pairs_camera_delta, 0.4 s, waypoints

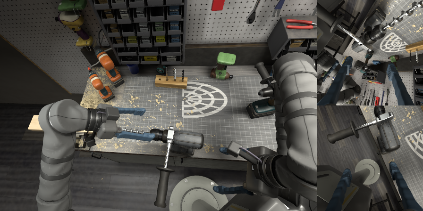R 195 195 493, -28 34 90, 32 -85 42, 101. L -48 64 563, 78 13 61, -33 -75 58, 93. Camera 898, -11 -43 -90

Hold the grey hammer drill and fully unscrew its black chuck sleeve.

R: position x=-61 y=-28 z=+74 rotation rx=+3.2 ry=+1.8 rz=+4.5 | L: position x=+9 y=+5 z=+63 rotation rx=-7.1 ry=+7.3 rz=+21.2 grip=-11
